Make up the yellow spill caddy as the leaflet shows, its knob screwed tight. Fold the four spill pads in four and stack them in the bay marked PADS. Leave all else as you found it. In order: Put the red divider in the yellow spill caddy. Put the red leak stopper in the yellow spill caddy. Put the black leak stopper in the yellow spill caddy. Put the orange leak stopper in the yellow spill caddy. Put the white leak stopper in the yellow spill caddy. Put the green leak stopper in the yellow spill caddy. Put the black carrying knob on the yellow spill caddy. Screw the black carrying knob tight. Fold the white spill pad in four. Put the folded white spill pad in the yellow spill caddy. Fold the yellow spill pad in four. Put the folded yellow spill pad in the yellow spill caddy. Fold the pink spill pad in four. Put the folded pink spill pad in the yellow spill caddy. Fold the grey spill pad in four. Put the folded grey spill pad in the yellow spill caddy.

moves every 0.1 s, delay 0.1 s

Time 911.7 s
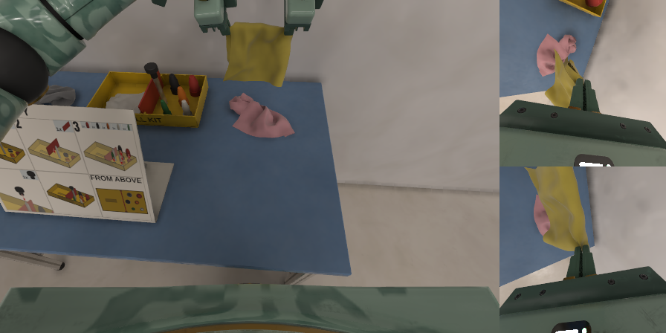C558 R521566387500585553501447585002e571511307 L487565386517584552501447585003e424540312 E500557

L500499499e493485498
L500499499501501500500e493476499
Le494474498
L501499498e497473498
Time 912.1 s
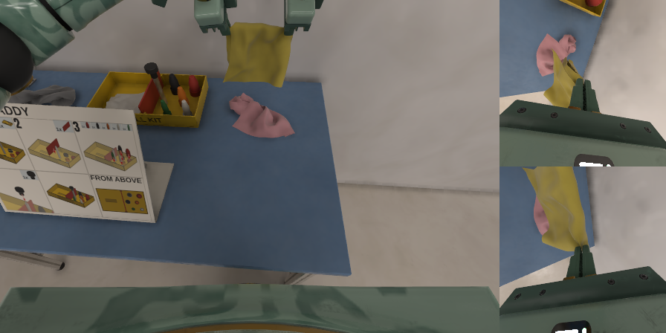C558 R521566387500585553501447585002e571511307 L487566386518584552501447585003e422534311 E500557

Le500472498
Le501473497
Le503473495
L500498499e504478496
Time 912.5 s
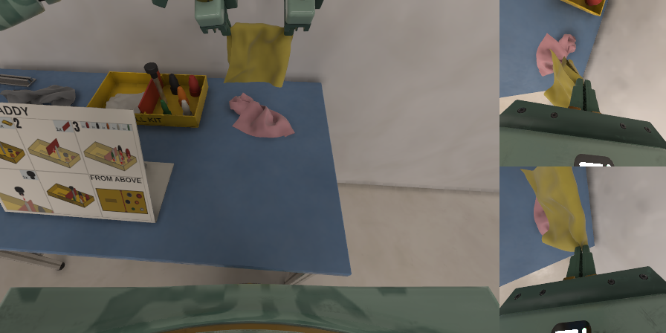C558 R521566387500585553501447585002e571511307 L487566385517583552501447585003e421522310 E500557

hold
hold
hold
hold
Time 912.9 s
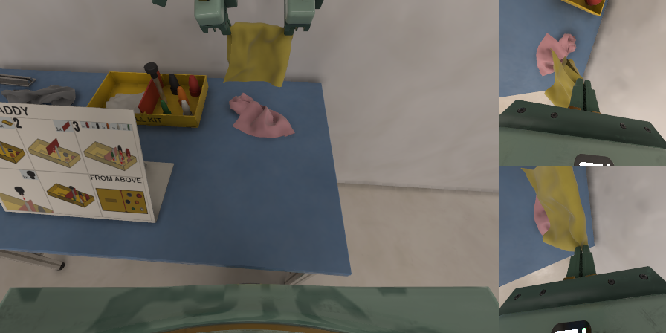C558 R521566387500585553501447585002e571511307 L487565385517583552501447585003e422516309 E500557

hold
B500501500
B502507500
B504515500
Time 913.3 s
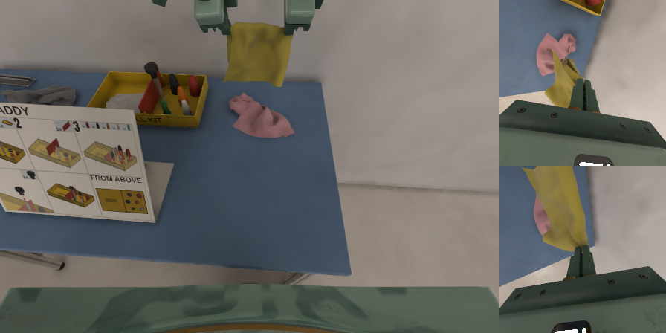C558 R521566387500585553501447585002e571511307 L487565385517583552501447585003e422517309 E500557

B507522500
B509530500
B511538500
B513545500
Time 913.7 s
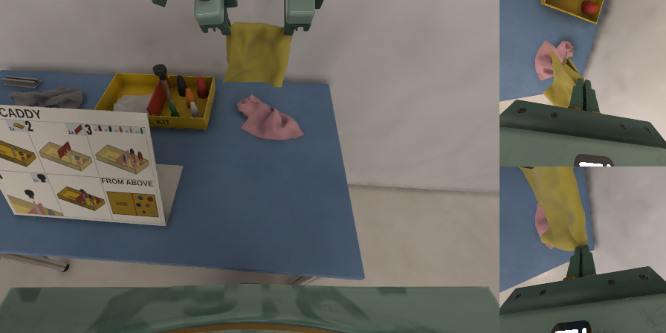C558 R521566387500585553501447585002e571511307 L487565385517584552501447585003e422517309 E500557

B515550500
B516555500
B517560500
B518563500
